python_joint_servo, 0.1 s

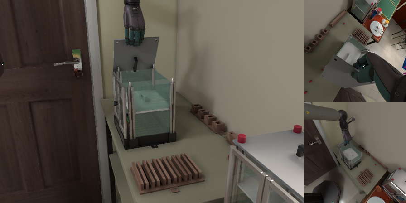R joints -26 47 -36 66 19 73 85, 646 65 367, 2 49 -87, 0 -87 -49, 1, tips 15 39 124, 22 55 126, 4 55 125, -13 56 121, -28 70 109. Torso joints 838. Base. Camera 396 -945 506, 27 89 -35, 96 -30 -1
arm.servo_j([-0.449, 0.813, -0.634, 1.154, 0.326, 1.276, 1.476])
arm.gripper.move(0.001)
arm.move_thumb(0.015, 0.039, 0.124)
arm.move_index(0.022, 0.055, 0.126)
arm.move_middle(0.004, 0.055, 0.125)
arm.move_ring(-0.013, 0.056, 0.121)
arm.move_little(-0.028, 0.070, 0.109)
torso.move(0.838)
base.move(0.000, 0.000, 0.000)

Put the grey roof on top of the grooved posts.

arm.servo_j([-0.455, 0.807, -0.641, 1.141, 0.316, 1.296, 1.484])
arm.gripper.move(0.000)
arm.move_thumb(0.015, 0.055, 0.118)
arm.move_index(0.021, 0.048, 0.124)
arm.move_middle(0.004, 0.051, 0.124)
arm.move_ring(-0.013, 0.054, 0.120)
arm.move_little(-0.027, 0.070, 0.109)
base.move(0.000, 0.000, -0.001)
